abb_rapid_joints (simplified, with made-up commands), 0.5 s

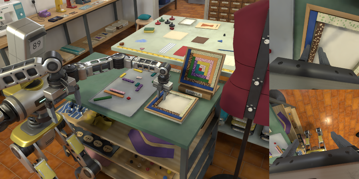R joints 150 17 -119 78 -35 98 -130, 394 -86 369, 0 0 -100, 0 -100 0, 110. L joints 83 67 -86 59 88 -94 81, 439 552 37, -12 0 -99, 99 0 -12, 29. Torso joints 320. Base. Camera 1045 -502 927, -50 66 -56, 82 56 -8
T_ROB_R: MoveAbsJ [150.0,17.3,-119.5,78.4,-34.6,98.4,-130.3], v10, fine, tool0;
T_ROB_R: g_MoveTo 110.0;
T_ROB_L: MoveAbsJ [83.3,67.2,-85.8,58.6,87.8,-93.8,81.2], v10, fine, tool0;
T_ROB_L: g_MoveTo 29.5;
Set_torso [320.4];
Set_base [0.0,0.0,0.0];

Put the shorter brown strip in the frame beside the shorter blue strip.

T_ROB_L: MoveAbsJ [82.8,69.6,-85.5,62.1,88.0,-93.6,82.3], v30, fine, tool0;
Set_base [0.1,0.0,0.0];
